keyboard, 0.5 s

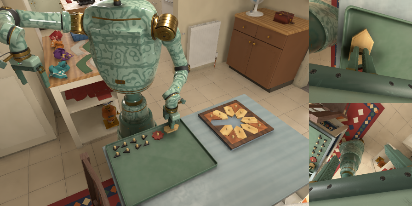R -537 469 740, -1 100 -1, -97 0 26, 110. L 56 839 817, 0 100 1, 42 0 -91, 10. Base. Camera 1670, -3 63 77, 100 5 0

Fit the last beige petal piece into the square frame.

L> d50 r45 w5 e3 x10
